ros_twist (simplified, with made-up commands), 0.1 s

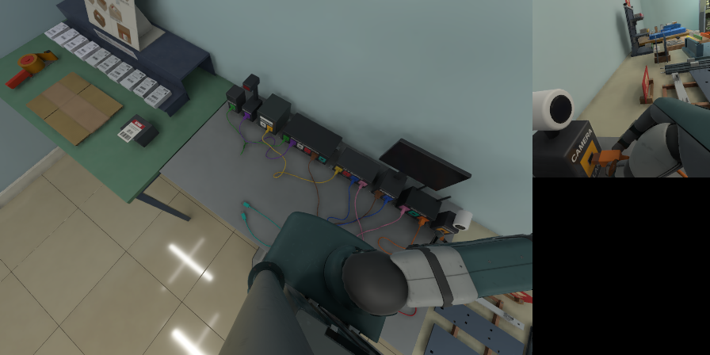R 415 -372 43, 80 -9 -59, -15 -99 -5, 2, tips 12 34 124, 16 59 126, 7 45 63. Base. Head 31 69. Camera -12 202 903, 31 19 -93, 52 -85 0

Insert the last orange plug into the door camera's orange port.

twist: {linear: {x: 0.010, y: -0.004, z: 0.002}, angular: {x: 0.00, y: 0.00, z: 0.00}}
gripper: {position: 0.000}
thumb: {thumb_x: 0.000, thumb_y: 0.000, thumb_z: 0.000}
index: {index_x: 0.000, index_y: 0.000, index_z: 0.000}
middle: {middle_x: 0.000, middle_y: 0.000, middle_z: 0.000}
cmd_vel: {linear: {x: 0.000, y: 0.000}, angular: {z: 0.00}}
head: {pan: 0.00, tilt: 0.00}
